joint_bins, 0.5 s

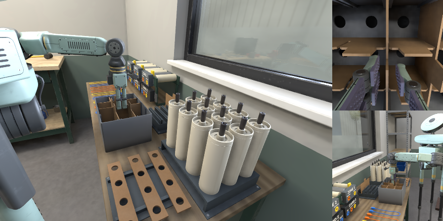R joints -55 109 79 124 69 89 -19, 602 -66 100, 0 0 -100, 77 64 0, 24. Torso joints 604. Base. Camera -2 -407 403, 88 18 -44, 22 -97 5

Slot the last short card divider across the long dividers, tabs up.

131 140 108 112 108 143 134 51 128 128 128 128
